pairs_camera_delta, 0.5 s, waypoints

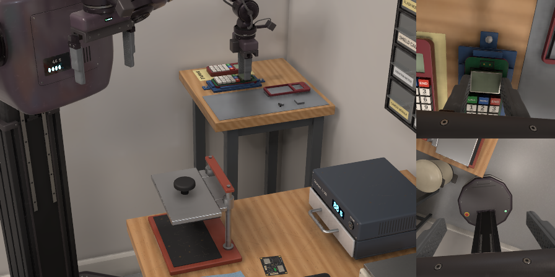R -202 -138 1364, 1 88 47, -71 34 -62, 110. L 114 -205 2166, 1 88 47, 30 45 -84, 41. Base. Camera 880, -1 -88 -47

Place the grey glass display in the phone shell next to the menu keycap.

R: position x=+0 y=+0 z=+0 rotation rx=+0.0 ry=+0.0 rz=-0.1 | L: position x=-1 y=+3 z=+2 grip=+15 | base forward=+0 left=+0 turn_left=+0.0
